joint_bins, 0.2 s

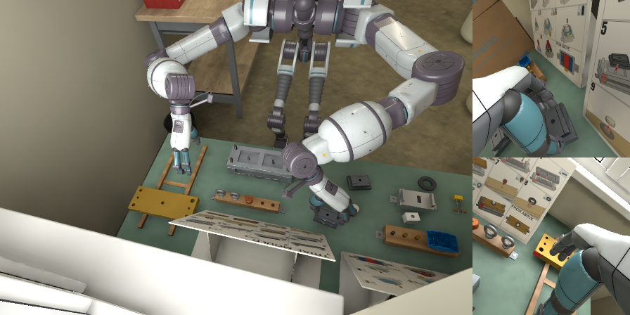R joints 99 58 -47 112 57 -86 42, 776 -305 140, -1 0 -100, 100 1 -1, 110, tips 21 -7 153, 34 123 154, 10 123 155. L joints 137 28 -108 85 72 -105 133, 861 194 62, 1 4 -100, -19 -98 -4, 56, tips 21 -20 153, 33 -94 154, 9 -98 155. Torso joints 275. Base. Camera 1256 87 925, -52 -24 -82, -26 96 -11

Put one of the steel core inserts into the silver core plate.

128 128 127 128 128 129 128 235 128 128 128 128 128 128 128 128 128 148 120 112 134 154 129 143 88 128 128 128 128 128 128 128 128 128 129 128 128 128
